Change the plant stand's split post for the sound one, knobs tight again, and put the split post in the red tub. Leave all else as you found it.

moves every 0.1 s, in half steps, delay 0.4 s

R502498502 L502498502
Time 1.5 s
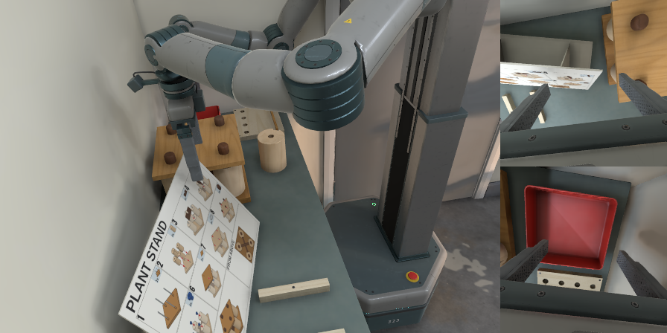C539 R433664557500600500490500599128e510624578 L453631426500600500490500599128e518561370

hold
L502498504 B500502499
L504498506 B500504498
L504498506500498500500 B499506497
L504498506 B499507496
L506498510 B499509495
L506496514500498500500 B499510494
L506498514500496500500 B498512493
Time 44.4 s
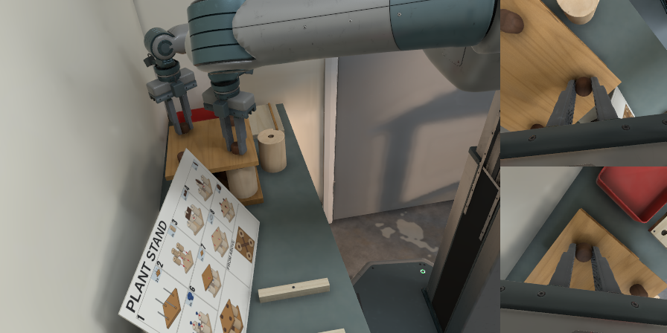C539 R432651492500600500565500576029e509584527 L473652460500600500594500466028e486545385

R502496498500354500500 L504498498500352500500
R502496496500354500500 L504498498500354500500
R502496496500354500500 L504498498500354500500e501498510
R502496496498352500500 L504498498500352500500
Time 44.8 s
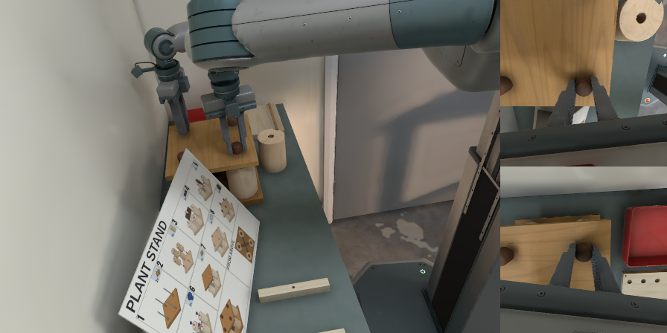C539 R432651492500600500489500599029e508580530 L473652460500600500589500546028e486545385

R502496496498352500500e490476501 L504498498500352500500e501492512
R502496496500352500500 L504498500500352500500
R502496496500352500500 L504498500500352500500
R502496496500352500500 L504498500500352500500e503492512
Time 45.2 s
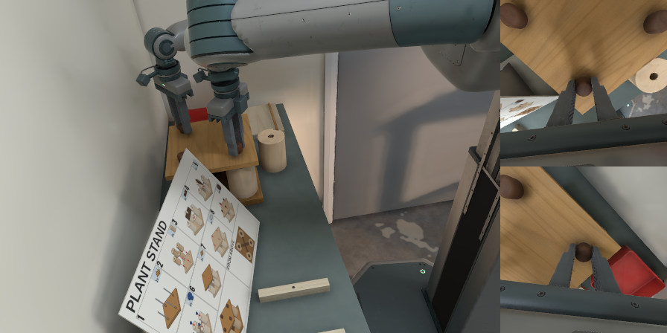C539 R432651492500600501420500560029e507577531 L473652460500600500528500596028e486543386

R501496494500352500500 L504498500500352500500
R503496494500360500500 L504498500500360500500
R503496496500398500500 L504498500500398500500
R503496496500442500500
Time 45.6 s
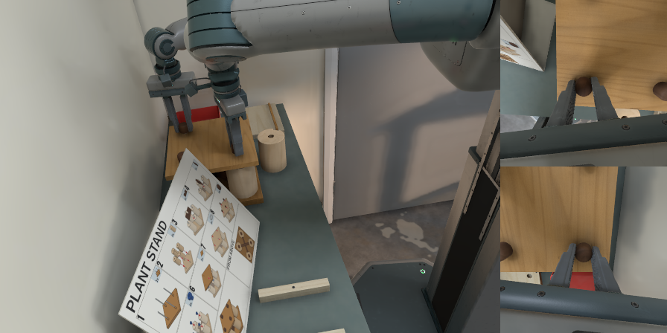C539 R431651492500600500402500482029e507573532 L473652460500600500448500586028e486541387

L504498500500478500500
hold
hold
hold
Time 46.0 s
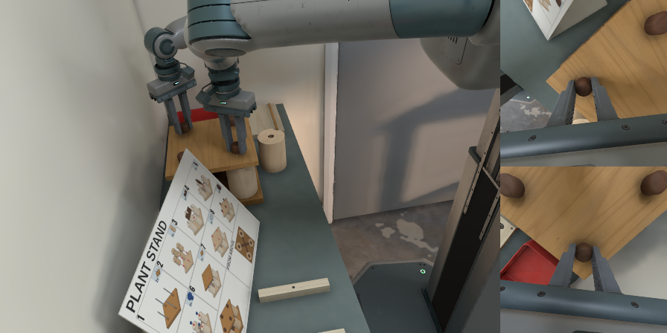C539 R431651492499600500431500427029e506571533 L473652460500600500408500539028e487540388

R503498496500546498510 L504498500500546500510e501508506
R503498496500592498509e495510489 L504498500500592500500
R503498496500630500500 L502498498500632500500
R504496498500644500500 L500496496500644500500e499514492
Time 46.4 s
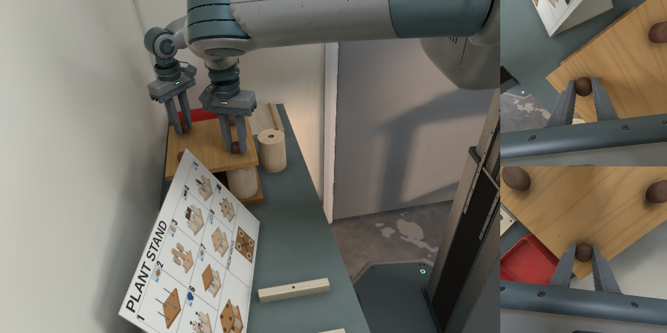C539 R431651492499600500433500425029e506571533 L473652460500600500407500536028e487540388

R502498498500646500500 L500498496500646500500
R502498498500648500500 L502498498500646500500
R502498500500648500500 L502498498500648500500e500516500
R504498500500648500500 L504498498500648500500
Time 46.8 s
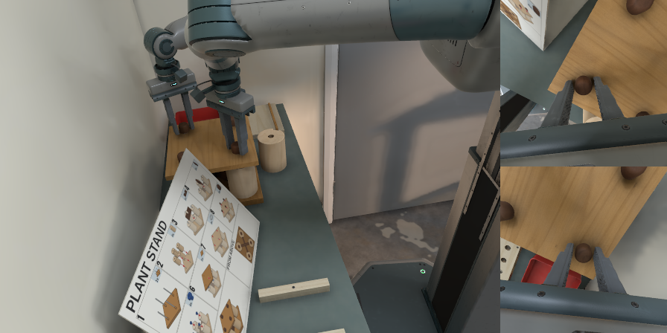C539 R431651492500600500403500474038e506573533 L473652460500600500442500581038e487541387

R502496498500648500500 L502498498500648500500
R504496498500648500500 L504498498500648500500e500516500
R504498498500648498500e498518482 L502498498500648500500
R504498498500646500500 L502498498500648500500
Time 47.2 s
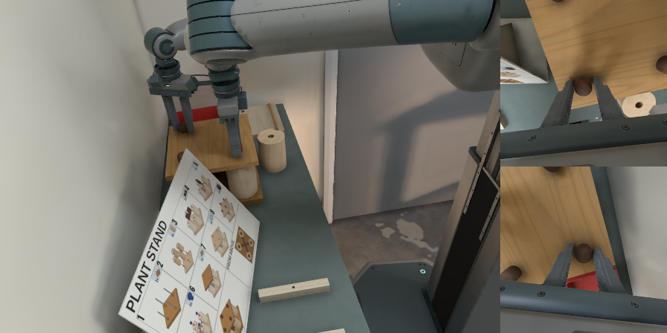C539 R431651492499600500415500553038e507576532 L473652460500600500520500598038e486542386

R502498498500646500500 L502498498500646500500e502512498
R502498498500646500500 L504498498500646500500
R502496498500648500500 L502496498500646502500e500510502
R504498500500648498500 L502498498500648500500
